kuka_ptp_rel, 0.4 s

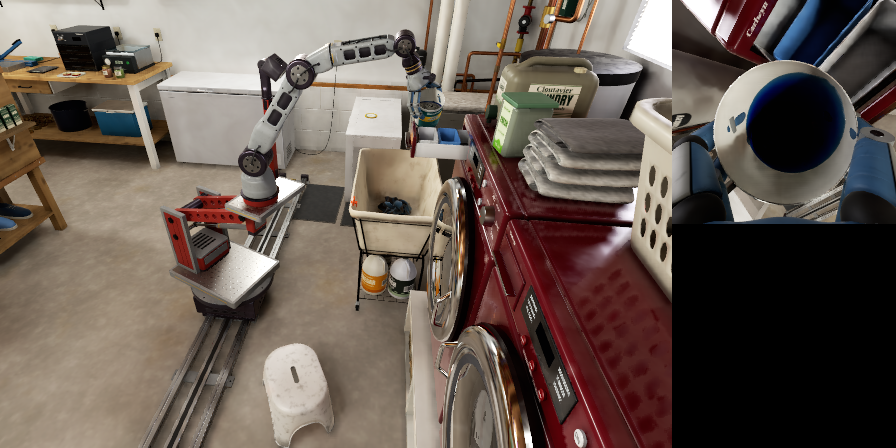R joints -23 25 54 5 73 138, 926 292 1305, 39 26 -89, -34 -85 -40, 88, tips 19 -51 146, 18 53 147, -18 51 147, -18 -50 146. Torso joints 374. Base. Camera 1354 -1131 1785, -41 70 -58, 86 51 1

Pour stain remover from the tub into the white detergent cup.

GRIP(72.9)
